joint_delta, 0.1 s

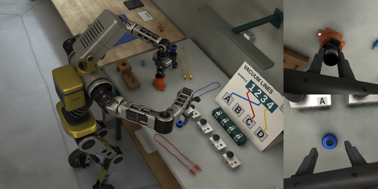R joints 108 61 -121 100 -84 74 -153, 440 -333 64, 0 0 -100, 13 -99 0, 62. L joints 104 4 -109 67 -70 80 -107, 503 -9 123, -1 0 -100, 24 -97 0, 30. Torso joints 409. Base. Camera -363 -1154 1530, 36 55 -75, 86 -50 4

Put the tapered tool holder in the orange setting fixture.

R499499500498501500499500 L496499498498496496500470
